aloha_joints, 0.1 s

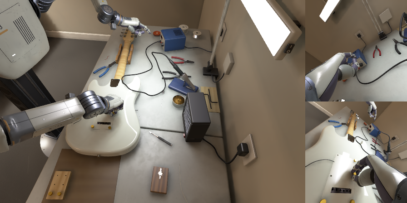R joints 93 36 -116 101 113 -33 -39, 490 -51 81, 0 0 -100, 5 100 0, 2, tips 16 38 124, 24 54 125, 6 56 125, -10 41 57, -22 42 51. L joints 41 99 -72 135 4 -63 106, 429 464 139, 32 20 -93, -79 -48 -38, 0, tips 33 -78 94, 29 -110 121, 5 -40 64, -10 -37 59, -22 -37 54. Torso joints 641. Base. Camera 791 -405 716, -19 58 -79, 95 31 0
[0.708, 1.720, -1.265, 2.356, 0.076, -1.106, 1.858, 0.00, 0.033, -0.078, 0.094, 0.029, -0.110, 0.121, 0.005, -0.040, 0.064, -0.010, -0.037, 0.059, -0.022, -0.037, 0.054, 1.629, 0.625, -2.031, 1.757, 1.964, -0.582, -0.680, 0.02, 0.016, 0.038, 0.124, 0.024, 0.054, 0.125, 0.006, 0.056, 0.125, -0.010, 0.041, 0.057, -0.022, 0.042, 0.051, 0.641, 0.000, 0.000, 0.000]

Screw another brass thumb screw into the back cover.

[0.707, 1.718, -1.266, 2.354, 0.075, -1.107, 1.858, 0.00, 0.033, -0.078, 0.095, 0.029, -0.111, 0.121, 0.005, -0.040, 0.064, -0.010, -0.037, 0.059, -0.022, -0.037, 0.054, 1.748, 0.596, -2.195, 1.840, 1.760, -0.391, -0.253, 0.00, 0.017, 0.049, 0.120, 0.023, 0.048, 0.123, 0.005, 0.049, 0.122, -0.011, 0.042, 0.056, -0.022, 0.042, 0.051, 0.641, 0.000, 0.000, 0.000]
